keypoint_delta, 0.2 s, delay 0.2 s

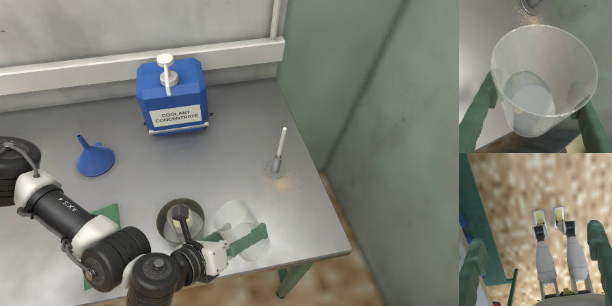R -36 319 -203, 0 100 0, 19 0 -98, 124. L 28 616 235, 61 56 56, 77 -59 -24, 83. Camera 717, 0 80 60, 100 1 0

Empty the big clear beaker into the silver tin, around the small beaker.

R500500500 L482503492499497499513503487
